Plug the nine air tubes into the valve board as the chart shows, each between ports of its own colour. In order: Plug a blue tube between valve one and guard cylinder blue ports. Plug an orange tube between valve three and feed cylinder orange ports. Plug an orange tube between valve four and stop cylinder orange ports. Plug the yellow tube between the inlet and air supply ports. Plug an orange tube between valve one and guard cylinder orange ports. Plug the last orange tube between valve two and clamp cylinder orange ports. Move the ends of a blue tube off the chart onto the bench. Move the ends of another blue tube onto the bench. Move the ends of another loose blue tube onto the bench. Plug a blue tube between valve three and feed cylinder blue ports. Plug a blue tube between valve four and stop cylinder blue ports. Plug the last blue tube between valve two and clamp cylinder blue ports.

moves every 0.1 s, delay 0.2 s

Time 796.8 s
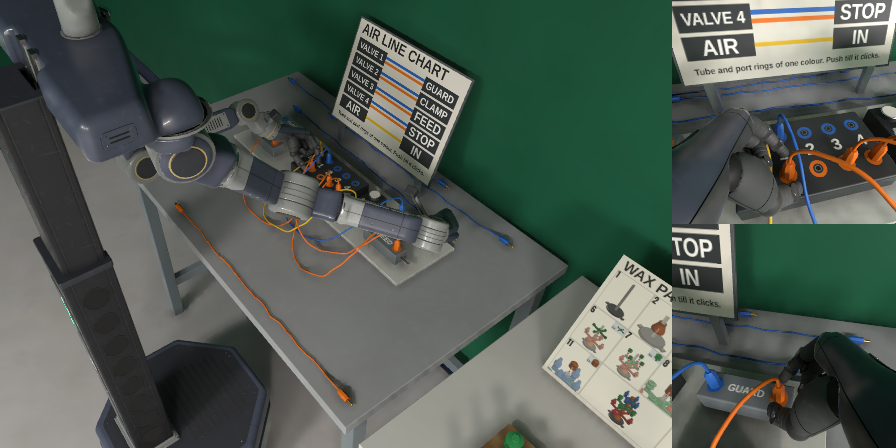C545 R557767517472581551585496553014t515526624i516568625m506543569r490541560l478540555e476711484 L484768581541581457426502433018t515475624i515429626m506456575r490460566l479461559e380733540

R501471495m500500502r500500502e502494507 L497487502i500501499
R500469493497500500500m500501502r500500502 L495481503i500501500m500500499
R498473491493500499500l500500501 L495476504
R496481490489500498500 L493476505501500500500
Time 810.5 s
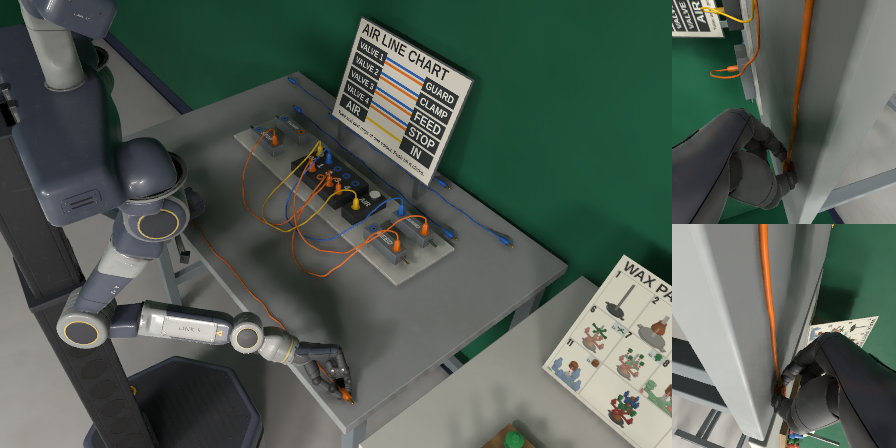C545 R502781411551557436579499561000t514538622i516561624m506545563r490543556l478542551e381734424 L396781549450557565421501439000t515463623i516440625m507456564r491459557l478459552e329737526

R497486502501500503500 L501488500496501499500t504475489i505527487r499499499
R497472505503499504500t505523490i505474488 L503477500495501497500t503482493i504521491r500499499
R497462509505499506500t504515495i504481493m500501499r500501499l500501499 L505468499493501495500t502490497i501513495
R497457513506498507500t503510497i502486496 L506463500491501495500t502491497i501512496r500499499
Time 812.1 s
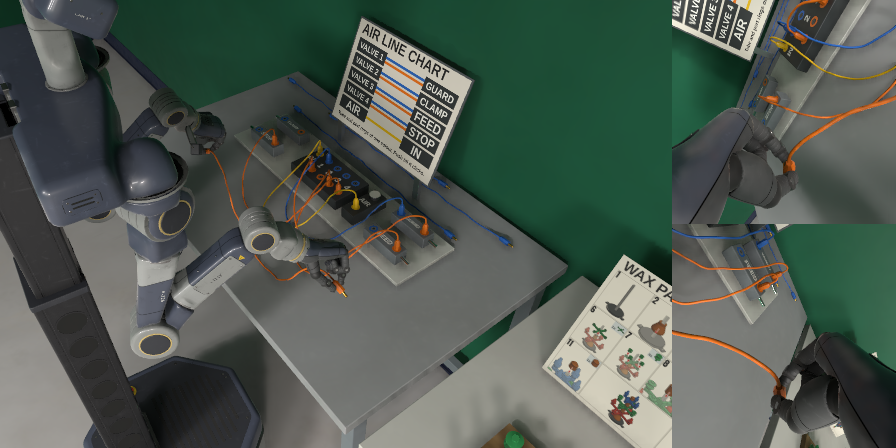C545 R499743457533591477572491569002t515536623i516560624m506546562r490543556l478542551e411747426 L419743569473592527416490447001t515463623i516440625m507455562r490457556l478458551e365748524

R497499549515499501500l501499501 L527499533490501498500i505526488
R496499548515499502500t502515495i503486495m500500501 L526498532491501498500t504475489
R497498548515499502500t501514495i502487495 L525498531491501497500t504476489
R498499548513498504500t501513495 L522499528490501494500i505525488
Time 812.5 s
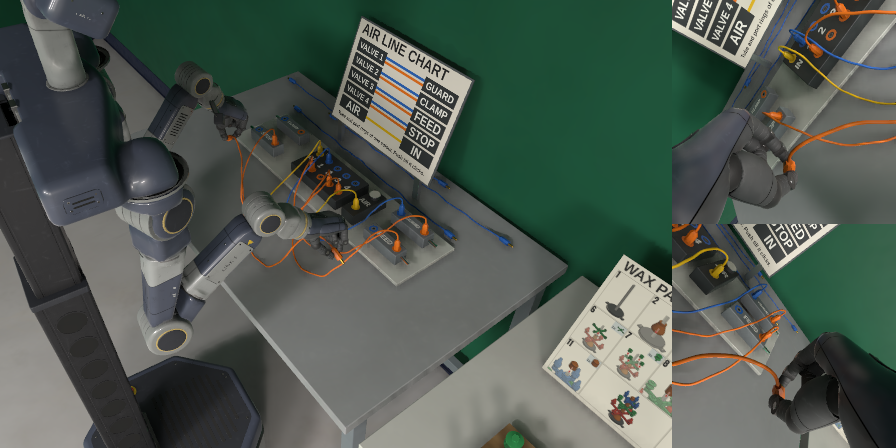C545 R498743477532595495572480567003t516536623i516560624m506546562r490544555l478542550e414747428 L431743581474596514415484450001t515463623i516440625m507455562r490457556l478458551e381746532

R498499548511496507500t501517494i502483494 L520499526490501492500
R498499547508494510500t502515494i503485494 L518499524490500491500
R499499547505492513500t502517494i503484494 L517499523489500491500t503479491i504522490
R500498547504491514500t502514495i503485495 L517499522489501490500t504475489i505525488
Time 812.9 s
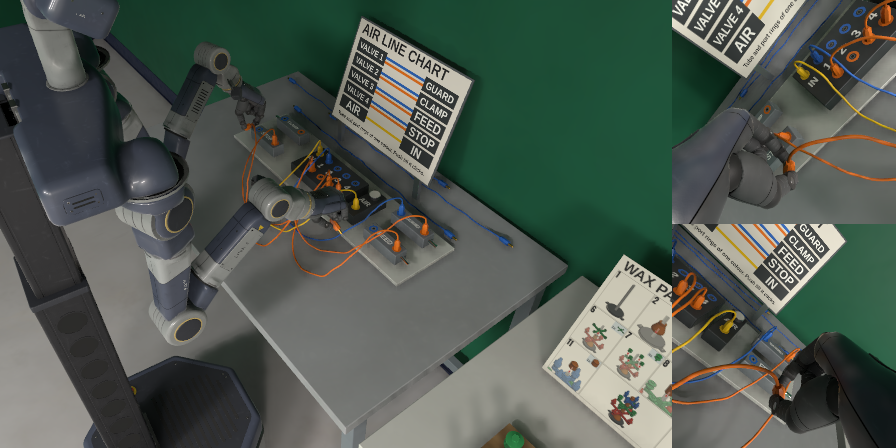C545 R498743500525596514571472564002t516536623i516560624m506546563r490544555l478542551e420748436 L442743594481598499413483455001t515464623i516440625m507455562r490457556l478458551e394741543

R500498546503491514500t502518493i503482493e523489544 L517499523490501490500t503478491i503523490
R499499545503491515500t502522490i503478490e521486542 L517499523490500490500t505475489i502526488
R499499546504491515500t503526489i504475488 L517499522489500490500
R500498546504491514500t504529486i505472485 L517499522489500490500
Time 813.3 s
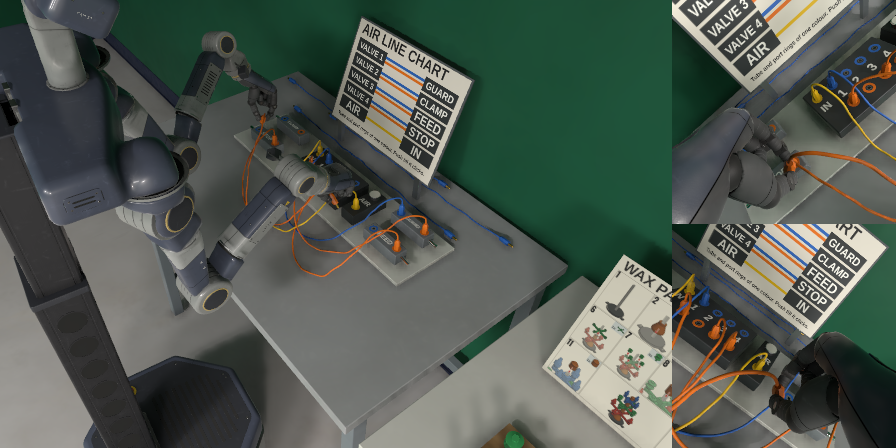C545 R498743524499597523567484573002t516536623i517560624m506546563r490544555l478542551e433743459 L452743605496598479410488459001t514463623i519440625m507455562r490457556l478458551e402733553

R500499546503491514500t505532484i507469483 L517499522490500490500
R500500546503491515500 L517501521490501490500i505525488
R500500545504491515500 L515503520490501490500
R500502540504492513500 L512508517490500491500t506476490i505525489
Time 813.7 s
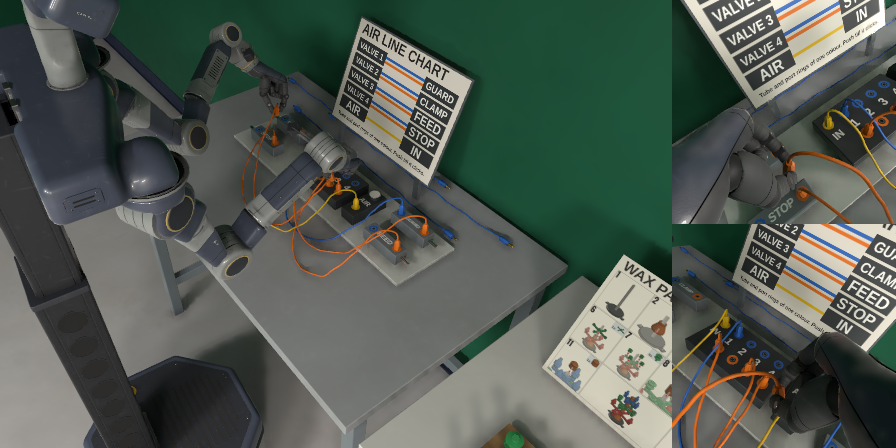C545 R497743546473593525558495581001t516537623i516560624m506546563r490544555l478542551e444734473 L461742615510592463408494461001t514463623i516440625m507455562r490457556l478458551e407725562

R500506534504493512500 L509513511491500493500
R501508522504496508500 L505514505494500495500
R501507510503499504500t504531484i506470484 L502510501497500497500
R500504501502500502500 L500505499t504479491i504521491
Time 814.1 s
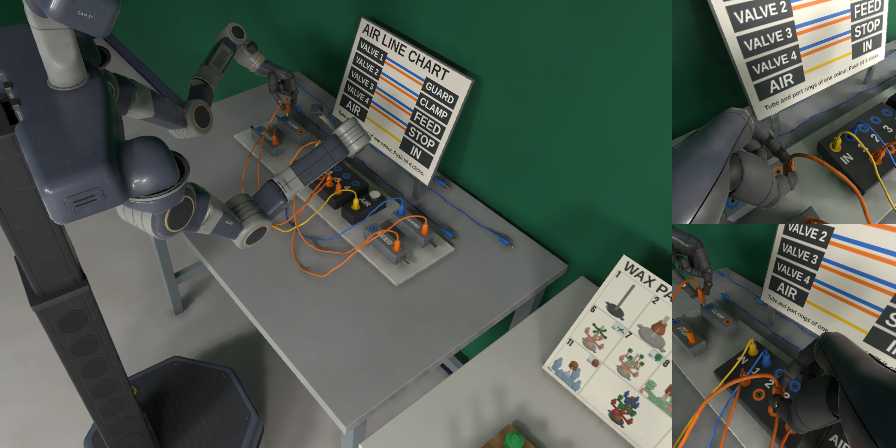C545 R496744563452584525548501588001t516537623i516560624m506546563r490544555l478542551e451724482 L467747621520583449407499462001t516464623i516440625m507455562r490457556l478458551e407720569

R500501498t503524489i505476489 L499501498500500499500t502487495i502513495
Rt502516494i503483494m500500499l500501499 Lt501491497i501510497
Rt501511496i502488496
Lt502489496i502511496
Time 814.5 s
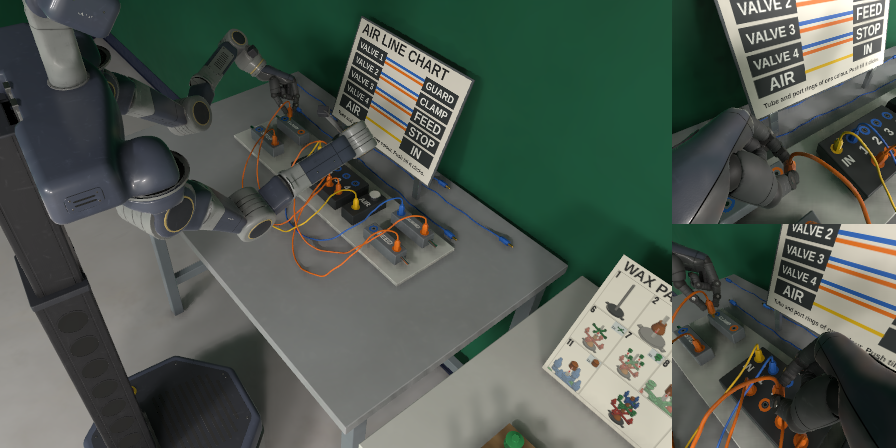C545 R497745565449582527547500588001t515537623i516560624m506546563r490544555l478542551e452723482 L467749621522582447407500463001t516464623i516440625m507455562r490457556l478458551e407720569

Rl500500501 Lt502488496i502512496
L499498498t502487496i502513496
R499499497t502515495i503485494m500500501 L499498497500500501500t501486495i502514495
Li502515495
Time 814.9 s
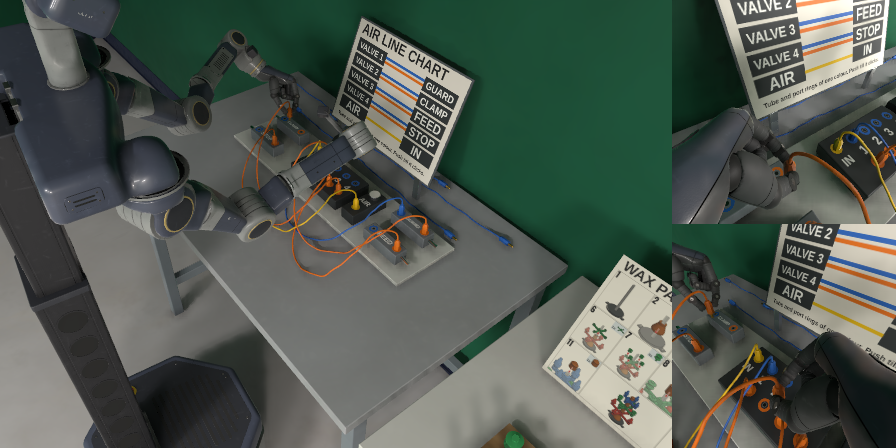C545 R497746565450582527547500588002t515536623i516560624m506546562r490544555l478543550e452724482 L467749621522582447407500463002t516465623i516440625m507455562r490457556l478458551e406720569

hold
R500499498 Lt502486496
hold
R497500502 L501499500500498499500i502513495
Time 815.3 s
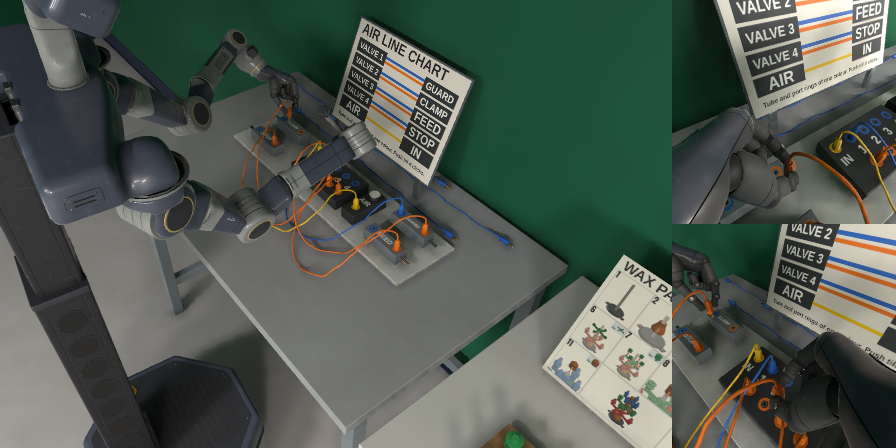C545 R497746565450582527547500588002t515536623i517560624m506546563r490544555l478542551e452724482 L467749621521582447407499463002t516464623i516440625m507455562r490457556l478458551e407720569

R492501509500500501500 L504501502500494499500
R488504514500499503500 L507504504500489499500t501488496i502512496
R488508516500499503500 L510506506500485499500
R491513512 L511506507500483499500
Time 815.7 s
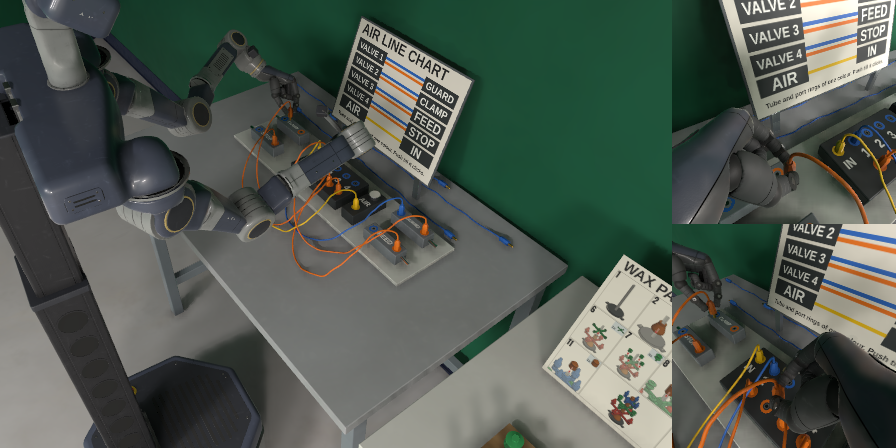C545 R495746567449582527547500588002t515535623i517560624m506546563r490544555l478542551e451723483 L468750622524582447409500459002t516464624i516440625m507455562r490457556l478458551e407721568

R495519504 L510507507501484499500t501489496
R498523499500501500500 L508512505501488499500e504506488
R500524497 L505518502500493499500e502504492
R500521498 L501521499500497500500e499503497
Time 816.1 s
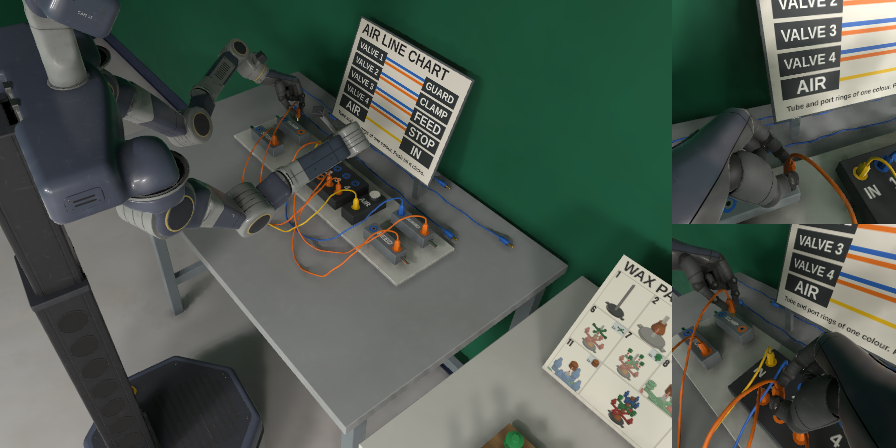C545 R492752572447580526546502589002t515536623i517560624m506546563r490544555l478542551e451722484 L473753626537581455421501438002t515464624i516440625m507455562r490457556l478458551e407725562

R500516499500500500500 L500518499
R499511498 L500513499
R499506498 L499509499
R499504498 L499506498
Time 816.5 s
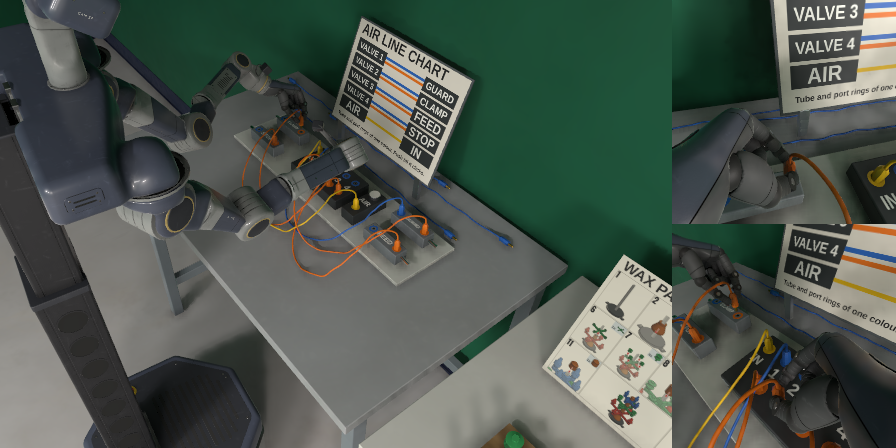C545 R492762572446580526547502588002t515536623i517560624m506546563r490544555l478542551e451723483 L475761627540581457425502433002t515464624i516440625m507455562r490457556l478458551e407726560

R500503498 L499503498
R500502499 L499501498
L500501498
hold
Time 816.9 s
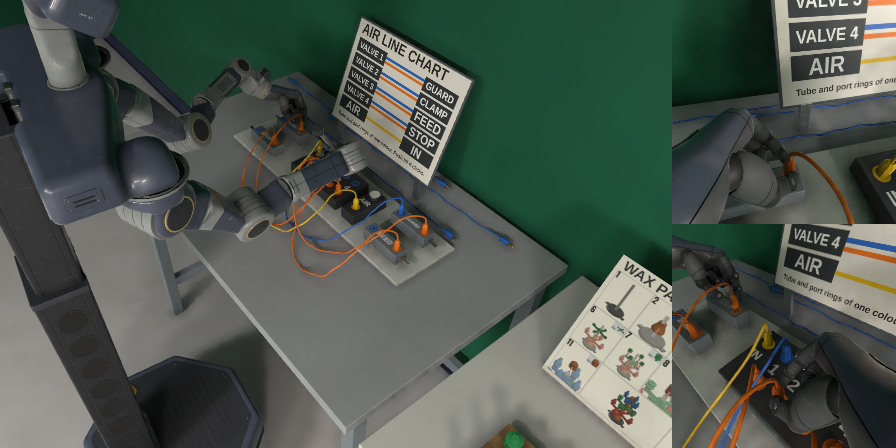C545 R492764572446580526547502588002t515535623i517560624m506546563r490544555l478542551e451723483 L475765627540581457425502433002t515464624i516440625m507455562r490457556l478458551e407727560

Rt502520493i502482494 Lt501486495i502515495
Rt503523490i503479491r500500501l501499500 Lt501483494i503518493
R499501498t503526488i504476489 Lt502479492i504521491
R499503498t504527488i505473488 L499502499t502477491i504523490
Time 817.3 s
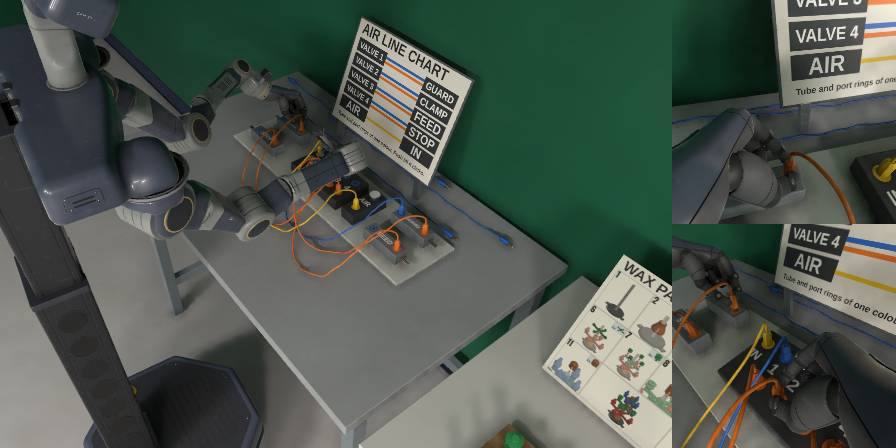C545 R492764572446580526547502588002t516536623i516560625m506546563r490544555l478542551e451723483 L475765627540581457426502433002t516464624i516440625m507455562r490457556l478458551e407727560

R499504498t504528487i505472486 L499504499t503475489i505525489
R499506498t503527488i505473487 L499505499t502474489i502526488
R499507498i505473488 L500507498
R499508498 L500508498t503475489i504526488
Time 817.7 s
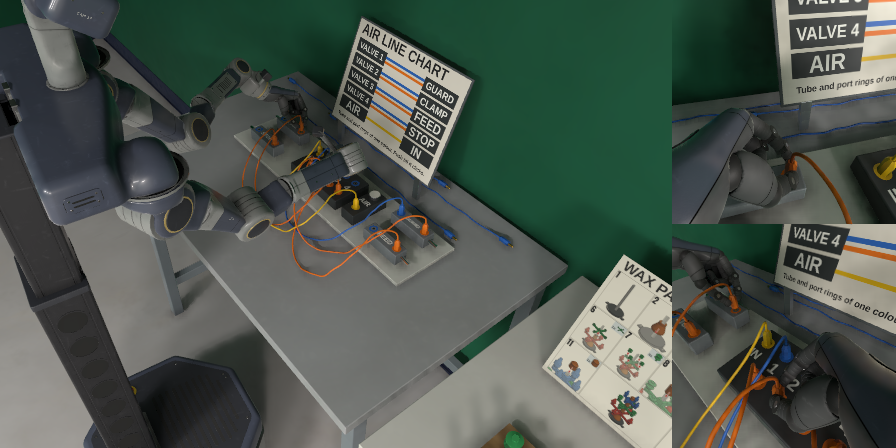C545 R492765572447580527547502588001t516537623i516560624m507546563r490544556l478542551e451723483 L474766627540581457425502433001t515464623i518440625m507455562r490457556l478458551e406727560

R498510498t503526488i504474488 L499509498
R498512499 L499510498
R498513499 L500512498
R498510498 L500511498
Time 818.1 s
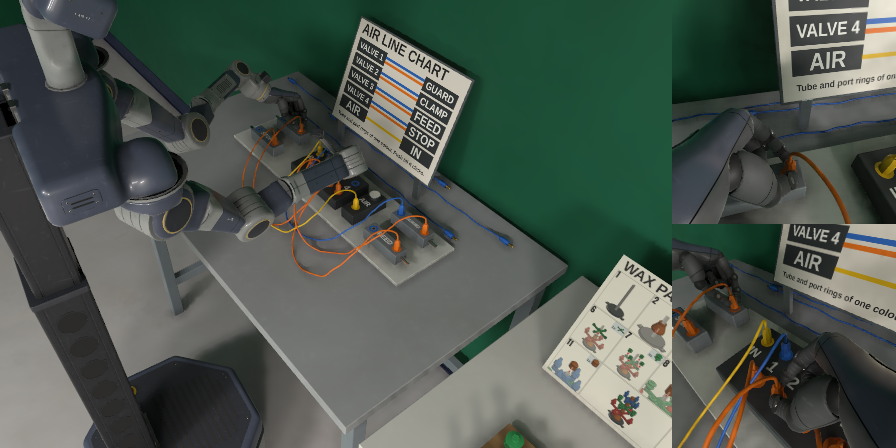C545 R492766572447580527547501588001t516537623i517560625m507546563r490544556l478542551e451723483 L474767627541581458426503433001t516463623i517440625m507455562r490457556l478458551e406727561

R498509498 L499508498500500501500
R498507499 L500506498
R498504499t502526489i504475489 L500503498
R499501499 L500500498
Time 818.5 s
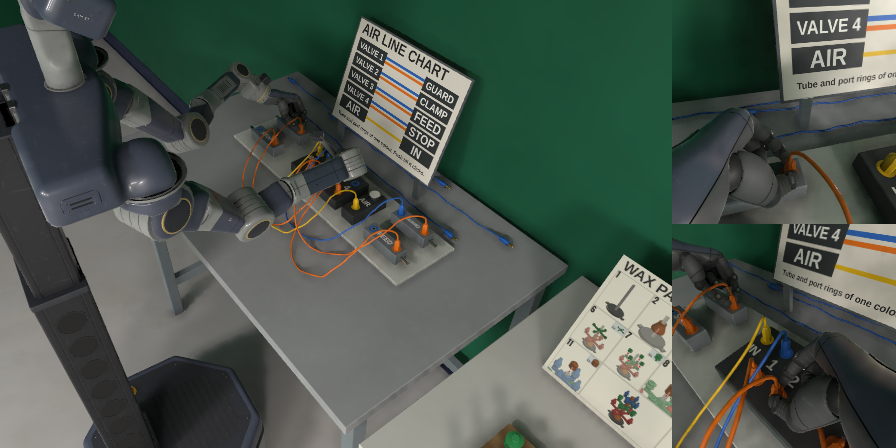C545 R492767572447580528547501588001t517536623i517560624m507546563r490544556l478542551e452723483 L474768627541581458426503433001t516463623i516440625m507455562r490457556l478458551e406727561

R499499499 L500498499
R499499499 L500498499
hold
hold
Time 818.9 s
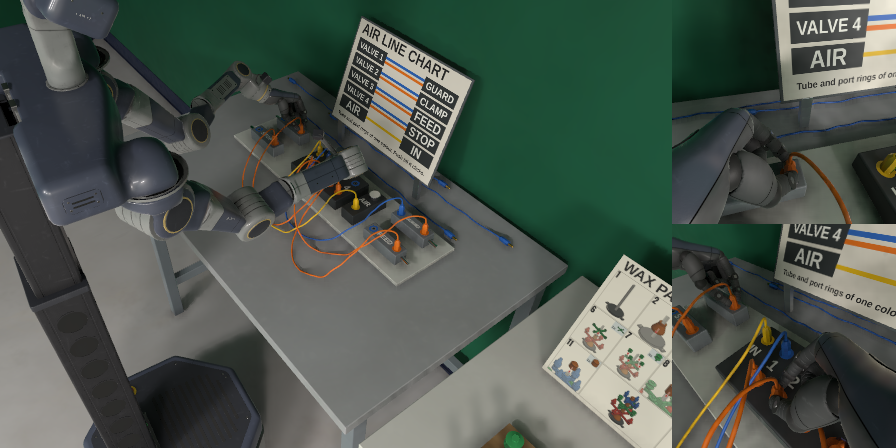C545 R492767572446580526547502588002t515536624i516559624m507546563r490544556l478542551e451723483 L475768627540581458426502433001t515464624i516441625m507455562r490457556l478458551e406727560

Rt503525490i505477490m500499501r500499500 Lt502485494i503516494
Rt501514495i502487495m500500502r500498503l501499503 Lt500497499i500503499
Rt500498500i500501500m500499505r500496505l501498507 Lt500501500i500499500
Rt500490501i499509501m500499510r500498508l500499505 Lt500502500i499498500
Rt500489501i499510501l500499503 Lt500503500i500497500
Rt500490500r500500504l500500502 Lt500507500i499494500m500500502r500501501l500501501
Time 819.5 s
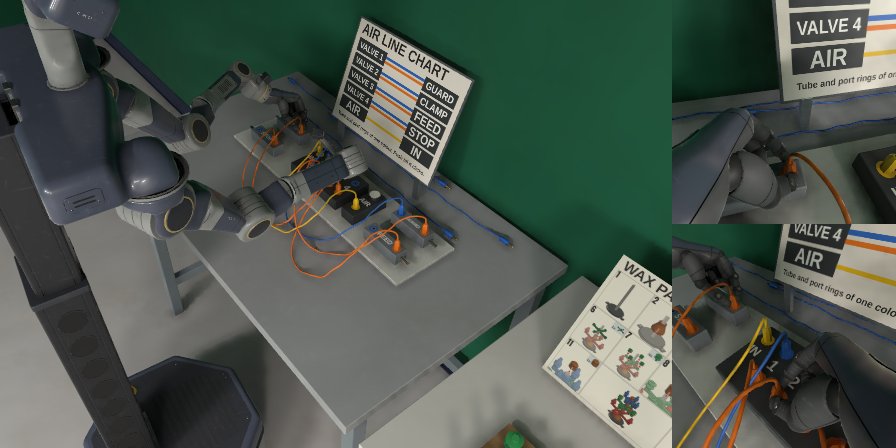C545 R492767572446580526547502588003t515535624i516560625m507545565r490541559l479540554e451724483 L475767627540581458426502433003t515465624i516439625m507455562r490457556l478458551e406727560

Rt500496500i500502500r500500502 Lt500508500i499494500r500501502
Rm500500501l500500502 Lm500501508r500501505l501502505
Rt500501500r500500501 Lm500502508r500501504l501501504
Lm500501507r500501506l501502504
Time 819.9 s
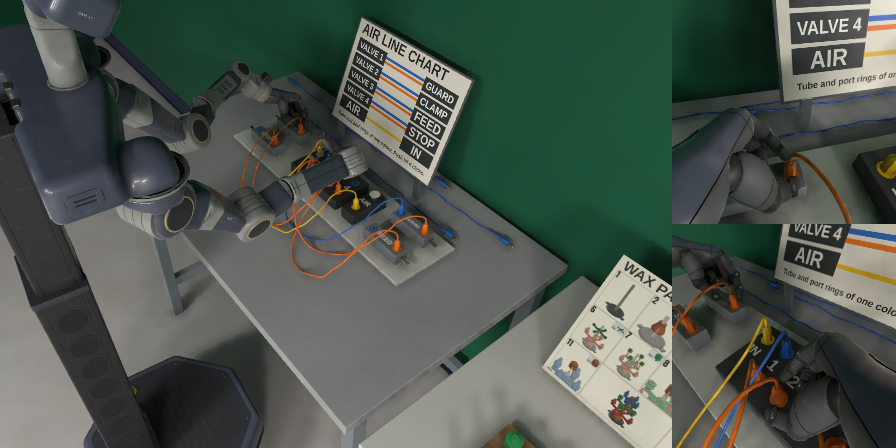C545 R492767572446580526547502588018t515524624i515569626m507544573r490540565l478540558e451724482 L475767627540581458426502433012t515472624i515434625m507455564r490458557l478459551e406727560

R500496498l501500501 L499498498m500500505r500501505l500501505
R501490497 L499496499t500500501m500500502r500501505
R503481496 L499491500m499500502r500500502
R505472494 L497483501r500500501
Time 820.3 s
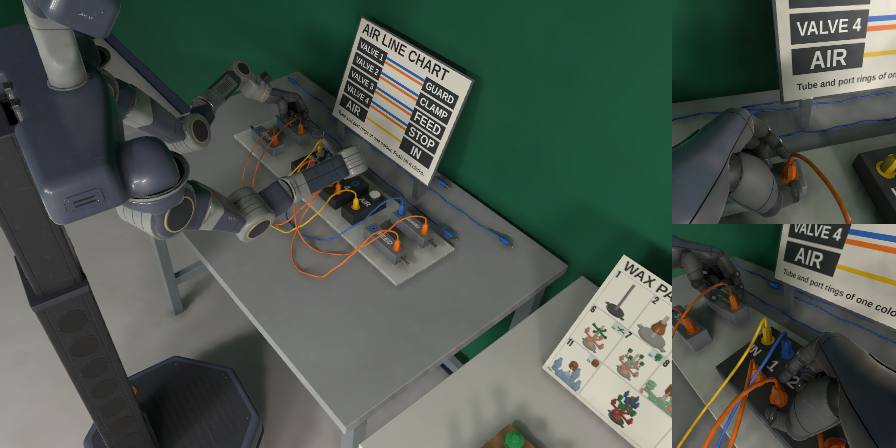C545 R492767572446580526547502588017t515525624i515569625m507544574r490540566l478539559e451724482 L474767627540581458426502433016t515475624i515432625m507457572r490459563l479461557e406727560

R507467487500501498500 L495477501
R508470476499503496500 L494473501r500500501
R508477465499504494500e490514489 L491472499502500500500
R509482455498506492500 L484475495504500501500
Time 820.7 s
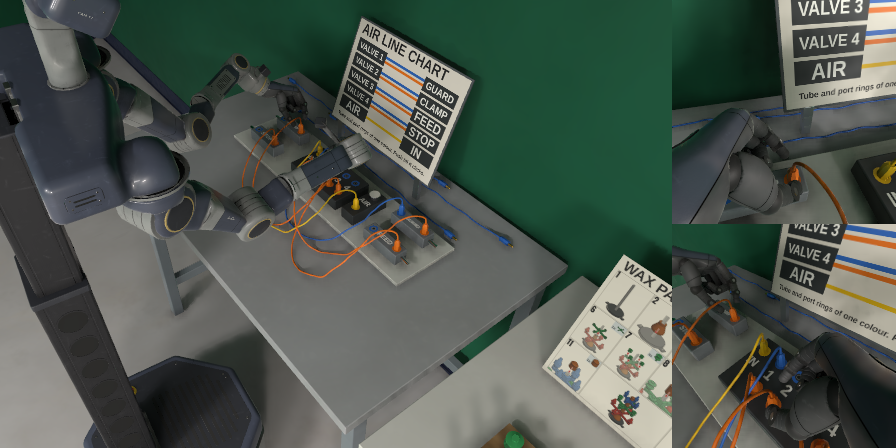C545 R494756570448581527548502588016t515525624i515569625m507544574r490540566l479539559e451724482 L473761628540581458426502433015t515475625i515432625m506457574r490460565l478461559e407727561

R509486448498507491500 L477479490506500502500
R510488446498507490500 L472482485509500503500
R510488447497507490500 L469484482510500503500
R510488447497507490500 L467486482510500503500
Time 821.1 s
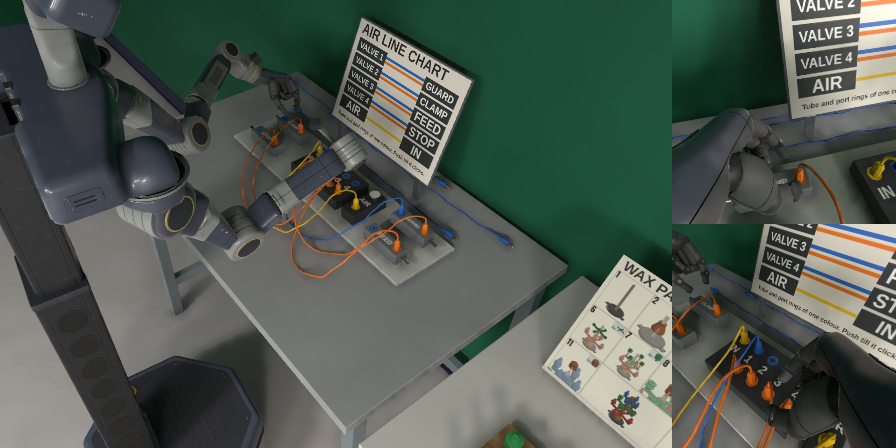C545 R498747551461587529556498583016t515525624i515569625m507544574r490540566l479539559e445733474 L467750627539584463426505433015t515475625i515432625m506457574r490460566l478461560e405729558

R510488447497507490500 L467486483510501503500
R510488447497507491500 L467486483510501503500
R510488447498507491500 L467486483510500503500
R510488447498507490500 L467486482510500503500
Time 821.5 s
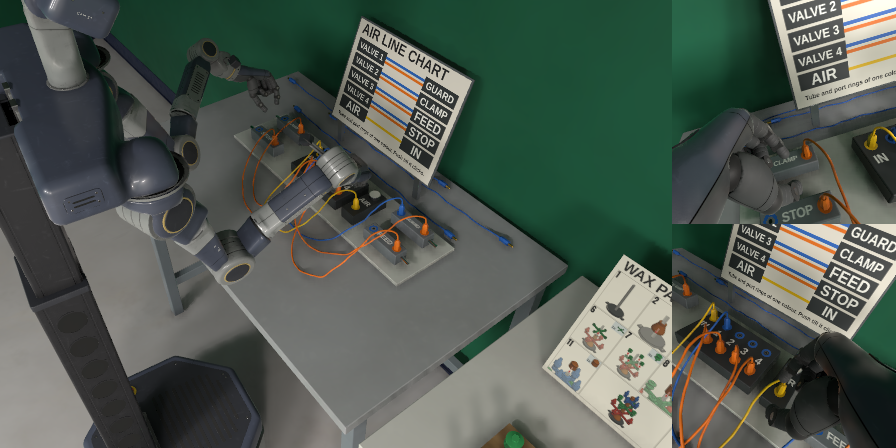C545 R503742528478593529564491576016t515525624i515569625m507544574r490540566l479539559e441739464 L452744620536591477426513434015t515475625i515432625m506457574r490460566l478461560e399737550

R510488447497507490500 L467486482510500503500
R509489447497507490500 L466487483510500503500
R509489448497507490500 L466487483510500503500
R510488449497507490500 L467486483510500503500
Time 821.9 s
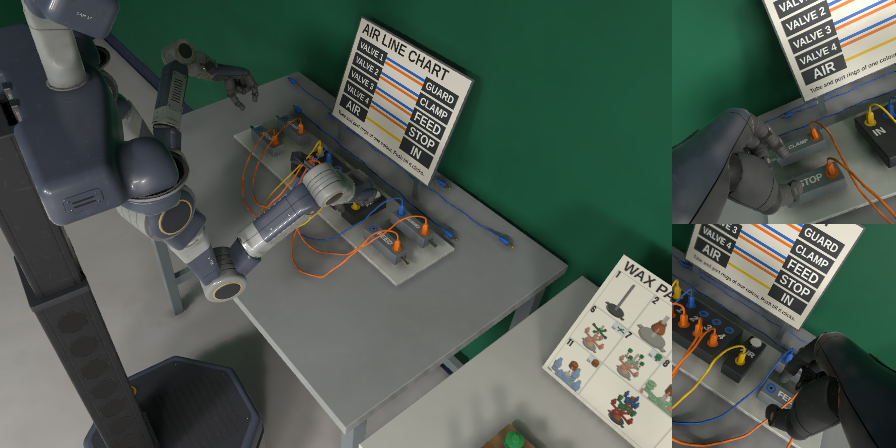C545 R508736502498596526571483568016t515525624i515569625m507544574r490540566l479539559e437744454 L435737613532595495425521437015t515475625i515432625m506457574r490460566l478461560e389743541

R510488449498507490500 L468486483510500503500
R509489451498507491500e498502495 L468488485510500503500
R507490458498506492500 L472489486508500503500
R505493470498504494500 L480492490506500502500
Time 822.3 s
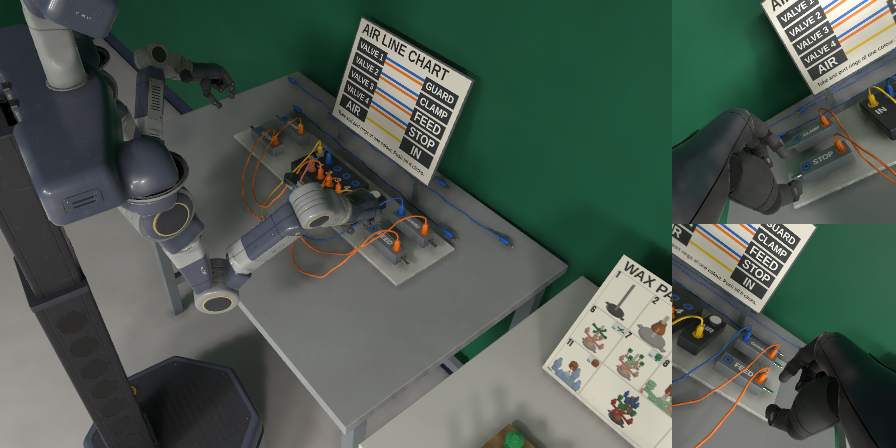C545 R513731479516596522575474561016t515525624i515569625m507544574r490540566l479539559e435745450 L421731607528596511425528440015t515475625i515432625m506457574r490460566l478461560e382746536

R503496482499503496500 L488495494504500501500
R501498492
hold
hold
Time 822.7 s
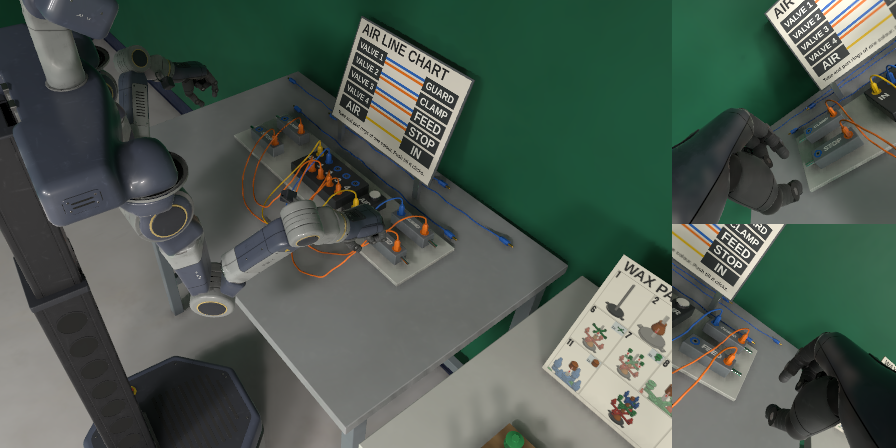C545 R515728468524595519576469557016t515525624i515569625m507544574r490540566l479539559e435746449 L413728603525595519424531443015t515475625i515432625m506457574r490460566l478461560e379747533

hold
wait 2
R499500500 L498500500
hold
hold
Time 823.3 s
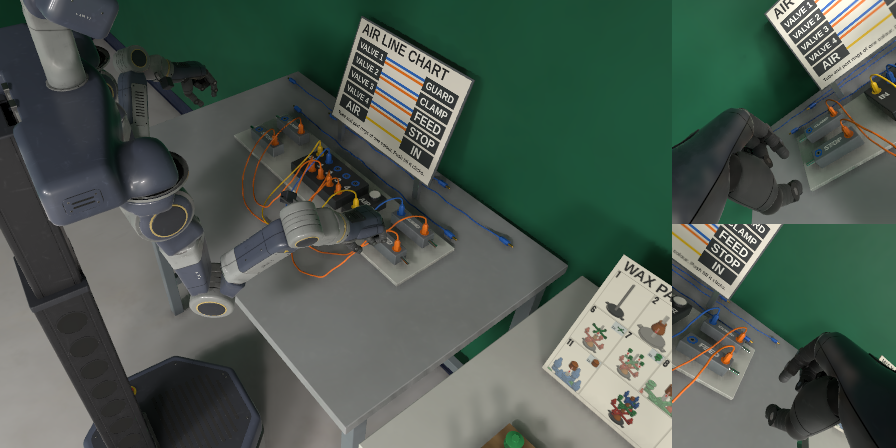C545 R515728467525595519576469557016t515525624i515569625m507544574r490540566l479539559e435746448 L413728603525595519424531443015t515475625i515432625m506457574r490460566l478461560e379747534

hold
B502501500
B509503502
R499499500 B520507506
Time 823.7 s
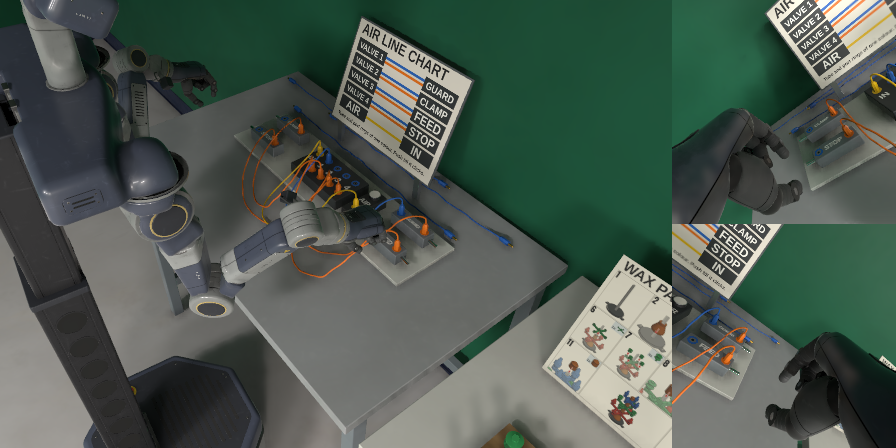C545 R515728468525595519576469557016t515525624i515569625m507544574r490540566l479539559e435746449 L413728604525595519424531443015t515475625i515432625m506457574r490460566l478461560e379747534

B531511509
B540514511
B547517513
B551519514
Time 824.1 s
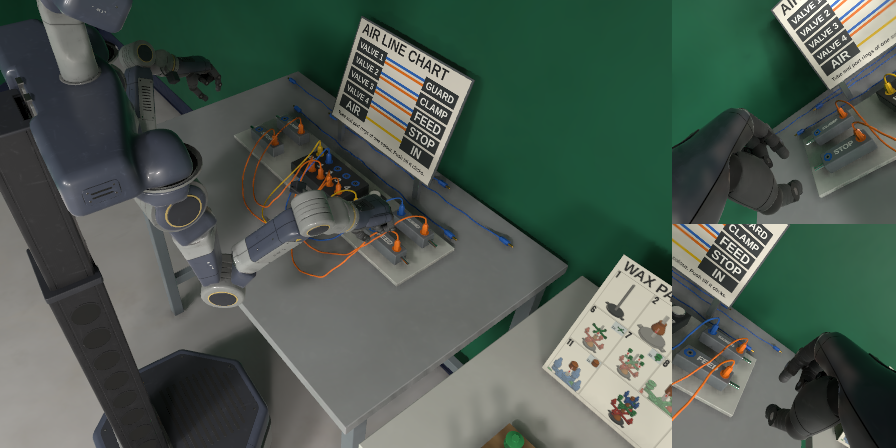C545 R523728481524595520575469559016t515525624i515569625m507544574r490540566l479539559e444746460 L418728614525595519426532441015t515475625i515432625m506457574r490460566l478461560e386747544

B553519514
B552518514
B548517513
R498500498500500500500 B542515512
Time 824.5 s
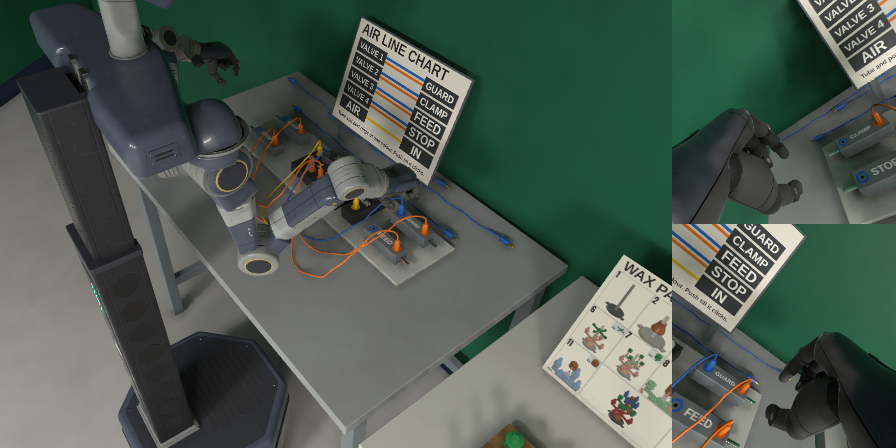C545 R537728504523595520572469562016t515525624i515569625m507544574r490540566l479539559e456746477 L426729634524595520428531438015t515475625i515432625m506457574r490460566l478461560e396747559

B533512510
B523508506
R498498496 B512504503
hold
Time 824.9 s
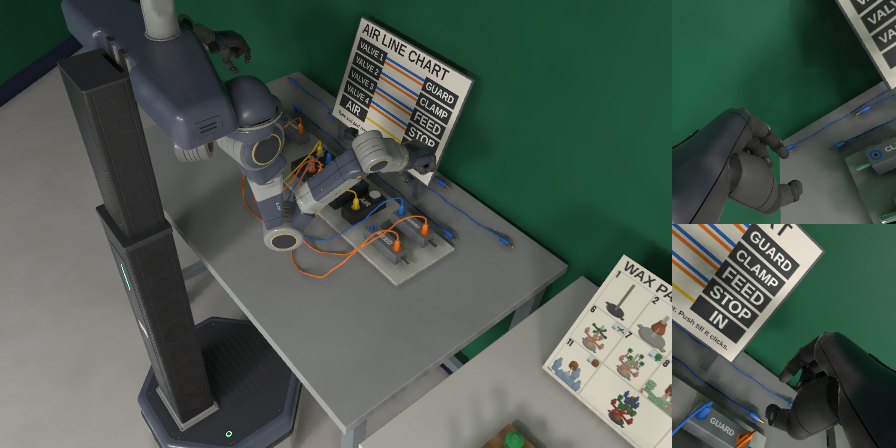C545 R547729525522595520570470564016t515525624i515569625m507544574r490540566l479539559e469746497 L433729651523595520430531436015t515475625i515432625m506457574r490460566l478461560e406747577

hold
hold
hold
hold
